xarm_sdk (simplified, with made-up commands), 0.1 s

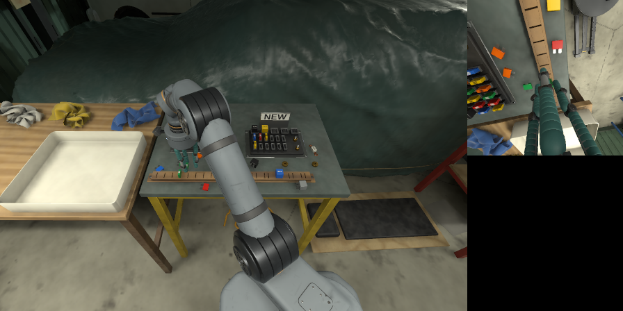R 559 342 86, 2 0 -100, -86 -50 -1, 34. Base. Head 0 49. Camera 18 169 756, 66 0 -75, 0 -100 0
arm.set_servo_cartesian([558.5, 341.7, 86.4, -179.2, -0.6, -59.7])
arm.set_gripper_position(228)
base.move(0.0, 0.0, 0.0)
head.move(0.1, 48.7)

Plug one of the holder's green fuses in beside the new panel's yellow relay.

arm.set_servo_cartesian([571.8, 316.8, 112.2, -179.4, -0.6, -59.6])
arm.set_gripper_position(167)
base.move(0.0, -0.2, 0.0)
